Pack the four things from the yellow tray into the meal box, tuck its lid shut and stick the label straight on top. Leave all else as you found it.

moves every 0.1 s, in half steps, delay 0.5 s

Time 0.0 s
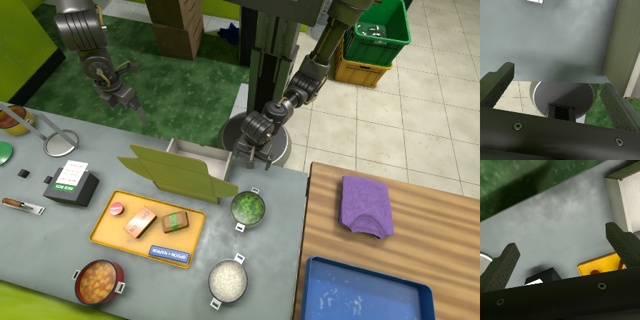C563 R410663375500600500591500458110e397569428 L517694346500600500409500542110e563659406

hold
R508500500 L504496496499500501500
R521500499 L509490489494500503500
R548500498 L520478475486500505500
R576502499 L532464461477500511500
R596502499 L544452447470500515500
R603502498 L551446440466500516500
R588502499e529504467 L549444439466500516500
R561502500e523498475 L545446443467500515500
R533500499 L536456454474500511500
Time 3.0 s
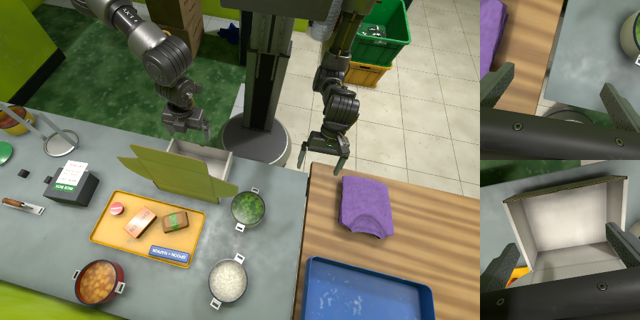C563 R471664350500600500599500486110e427571384 L577676331494591458401500514110e593662422

B500500583
B500500579
B500500575
L497500500 B500500568
B500500562
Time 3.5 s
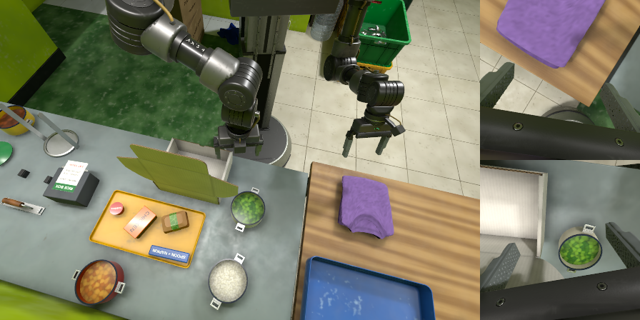C563 R512664336500600500599500516110e460571355 L619676350507591459401500483110e607662441

R497500500 B500500555
B500500546
R497500500 B500500535
L499498499 B500500525
R494500500 L497498497 B500500515
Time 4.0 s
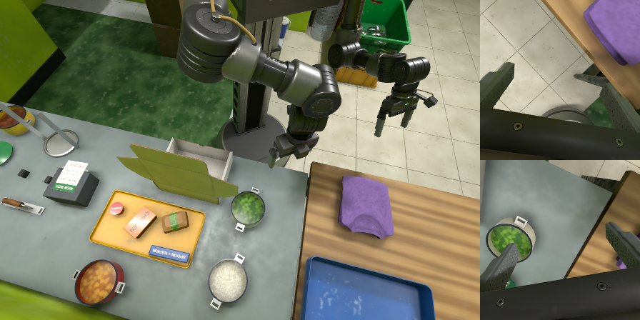C563 R546664334500600500592500539110e488571342 L646676373516591461408500461110e613662457

L496500496500502500500 B502500504
B512500493
L499500499 B527500484
B542499475
R505506487 B553499469
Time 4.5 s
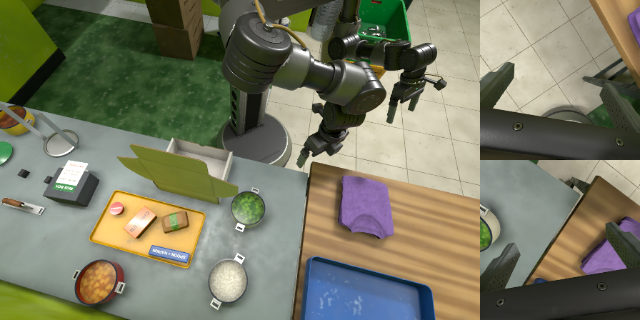C563 R566664336500600500586500551110e510571336 L659676389522591464414500448110e615662469

R502506490 L503506489 B559498465
R499502496 B561498466
B555498468
L494496506499500499500 B547499475
L497496506 B533499481
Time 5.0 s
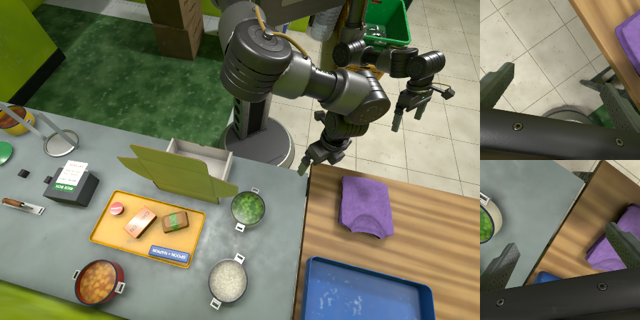C563 R564664322500600500589500546110e508571324 L661676369519591462411500454110e621662451

L501498507 B517500490
R501496507
hold
hold
hold
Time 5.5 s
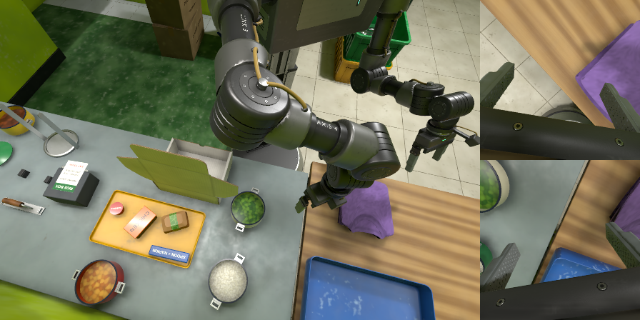C563 R560665296500600501593500536110e505571305 L661676332515591461407500464110e631662420

hold
hold
hold
hold
hold
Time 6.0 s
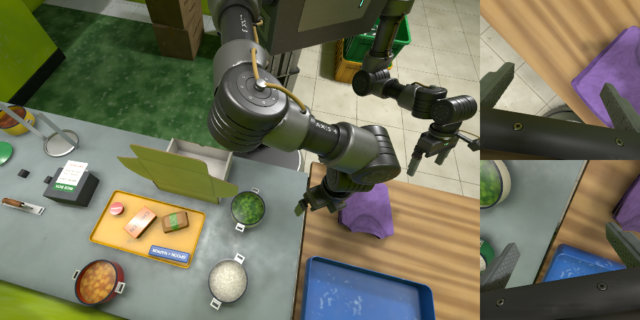C563 R560664296500600500593500536110e505571304 L661675332515590460407500464110e631662418

hold
R490502493500498500500
R475504485500494500500
R448506475501484501500
R424510467500476503497
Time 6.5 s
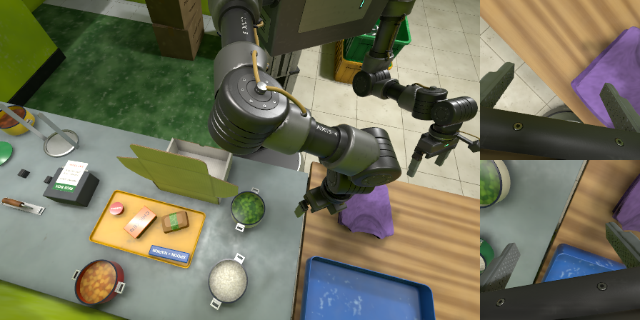C563 R560664296500600500593500536110e505571304 L661676332515591460407500464110e631662418

R405514461500468503500
R393516461501462504496e431490506
R386516462500456506500
R385514466500452506497
R385516472500448506500
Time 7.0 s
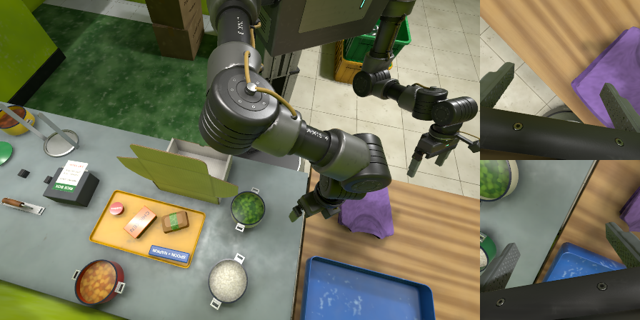C563 R551665291499600500590501545108e498571304 L661676331515591460407500464110e631662418

R383516476501446507497
R383518482501442507500e432492518
R381516486501440507497
R381516492501438507500e422508528
R381516498501436507497e414524535
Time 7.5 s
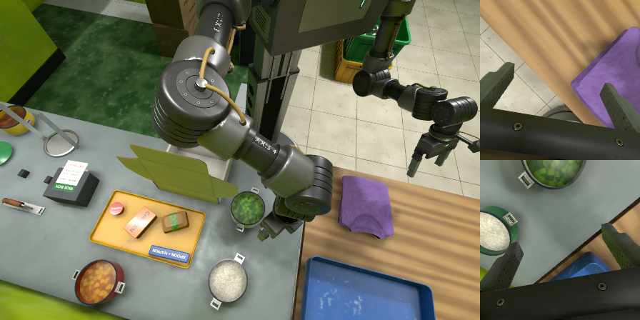C563 R524669283495600500567503574101e480570306 L661676331515591460407500464110e631662418

R381516503501436507500e414520538
R381516506501434507496e416512545 Le500498500
R382516510500434506500e418510548
R384516512500436506500e417516558
R384514515500436506500
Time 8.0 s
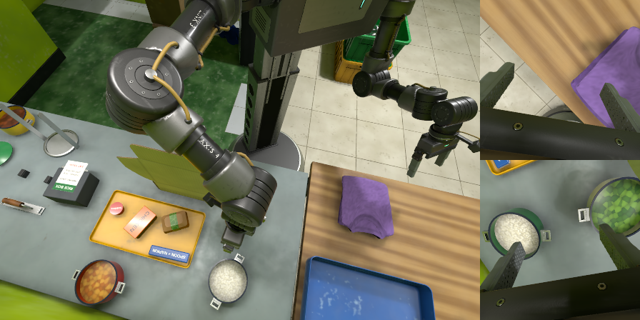C563 R495674279490599497522505597092e462571313 L661676331515591460407500464110e631662418

R384514517500438506500
R385514522500440506500e428512569
R385514524500444506500
R386512529500448506500
R389512529501454504500
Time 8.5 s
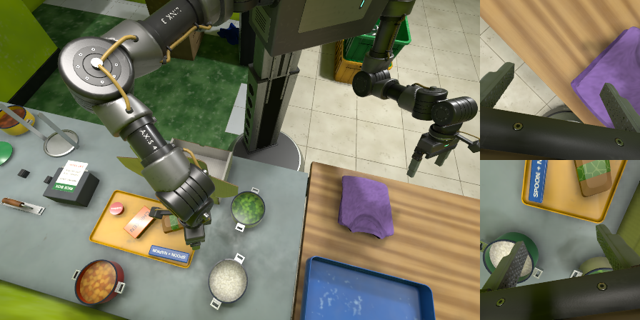C563 R469677281489599492473504596088e445574322 L661676331515591460407500464110e631662418

R397510532500460503500
R407510531500468503500
R432506524500478503500
R457504516500488503500
R481502507500494500500
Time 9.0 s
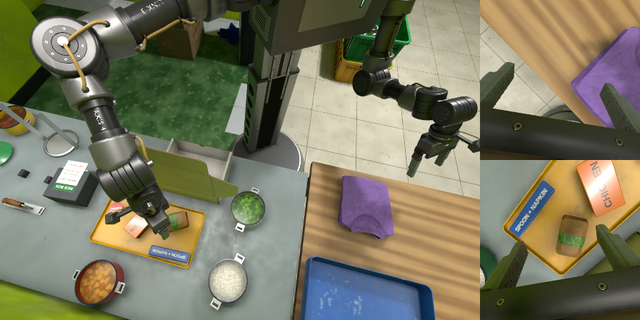C563 R438681288489599487429501571088e426576342 L661676331515591460407500464110e631662419

R494500503
hold
hold
hold
R499510501500500500497
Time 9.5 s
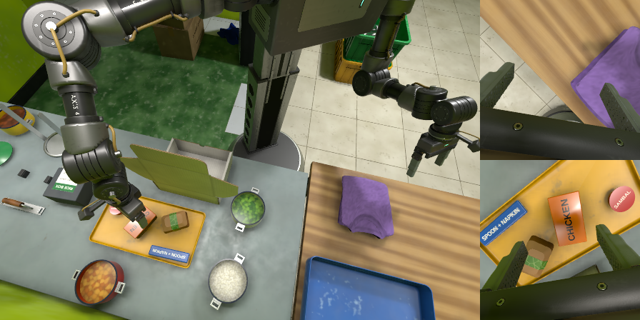C563 R423683293490598486418500557088e420576350 L661676331515591460407500464110e631662419

R499524501
R496550504500502500500
R494570506500502500497
R491582505e522540474
R491582503499502501497
R493574501
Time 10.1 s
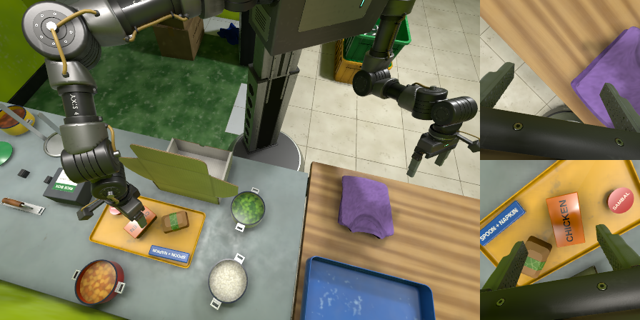C563 R423685293490599486418500557085e420577350 L661676331515591460407500464110e631662419

R494558497500500500497
R496544496
R499532496500500500497
R500518497
R500506500499500501497
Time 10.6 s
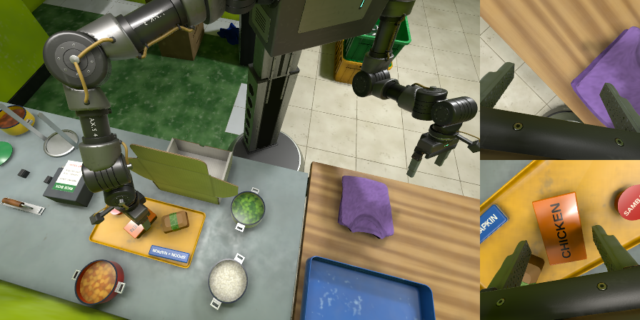C563 R421701294490598486419500558079e425584344 L661676331515591460407500464110e631662418

hold
R501498501500500500497
hold
R500500500500500500497
hold
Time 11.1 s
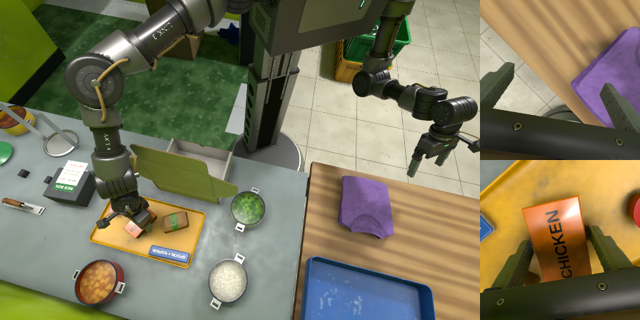C563 R420710293490598486419500558070e430591340 L661676331515591460407500464110e631662418

R500500500500500500497
hold
R500498500500500500497
hold
R500498500500500500497
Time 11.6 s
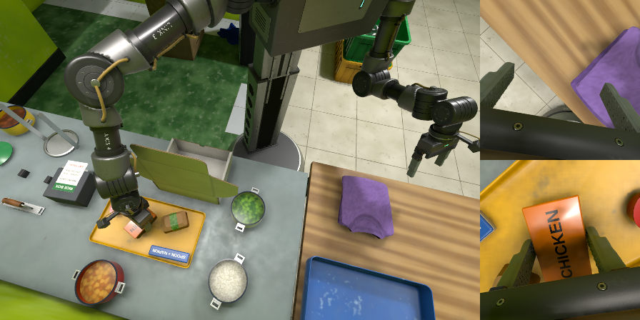C563 R420710293490598486419500558064e430591340 L661676331515591460407500464110e631662418

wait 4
R500486500
R500472500
R499454501
R491440503
R473430507
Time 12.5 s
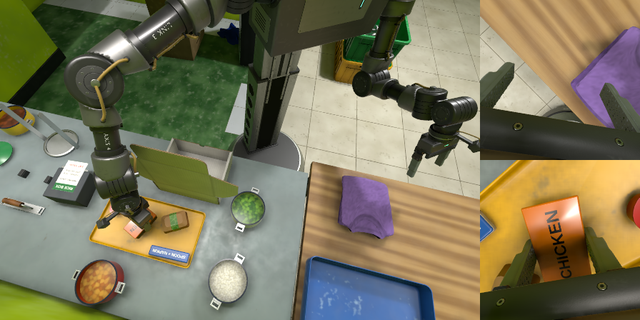C563 R420710293490598486419500558059e430591340 L661676331515591460407500464110e631662418

R452426510
R432422513
R420420515499498499500
R419420525499496499500
R426424541499494499500
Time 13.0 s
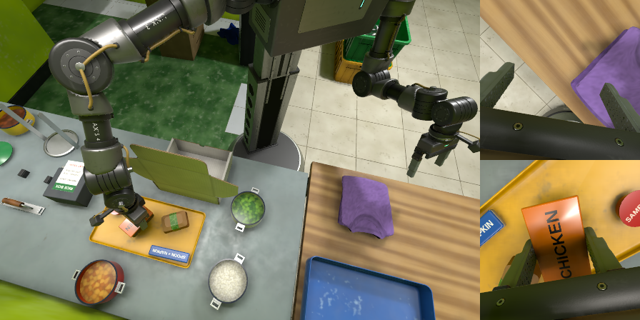C563 R418699293490598486419500558059e424584345 L661676331515591460407500464110e631662418

R441428562500494500500
R457440585500494500500
R478452601500492500500e465488620
R492464610500492500500
R506474613499490499500
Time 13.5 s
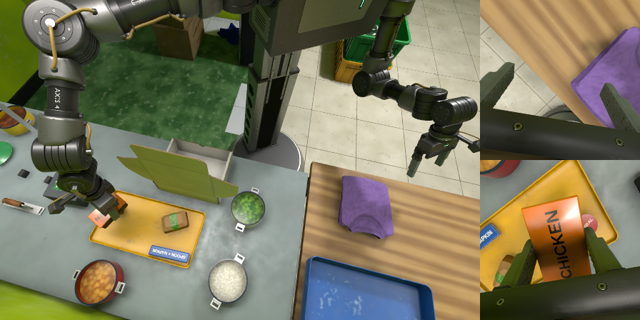C563 R400680298491598485417501556059e415576359 L661676331515591460407500464110e631662418

R515480616499490499500
R529488614500490500500e495486616
R542492607500490500500e502490609
R563500595500490500500e506494596
R582508582500488500500e508494575
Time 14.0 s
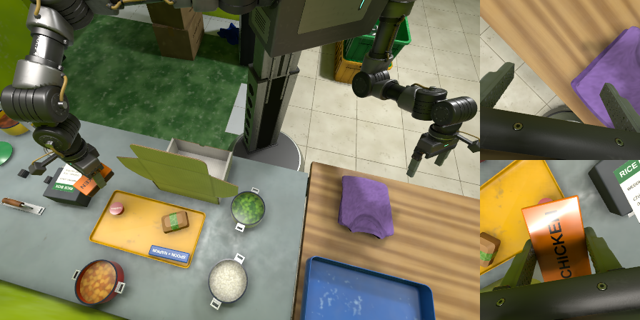C563 R395669322492598484414501551059e407572387 L661676331515591460407500464110e631663418

R599514557500488500500e505500540
R608518538501488499500e501506513
R616522517501490499500e498512480
R617524504501488499500e492518455
R616524494501488499500e493518426
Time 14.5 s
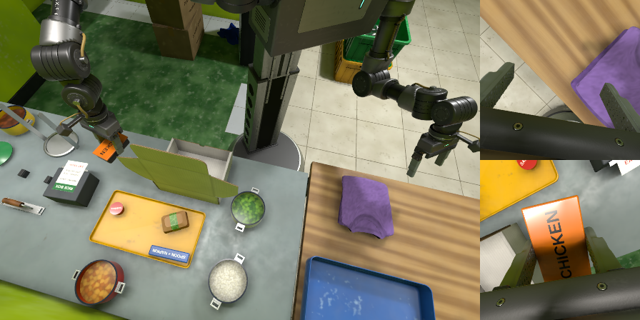C563 R406668347493598482410501543059e407570412 L661676332515591460407500464110e631662418

R615524490500488500500e495520399
R614526483501490501500e500518370 Le500500500
R614526477501490501500e513510335
R612522467500492500500e531502310
R611530471501492499500e553518307
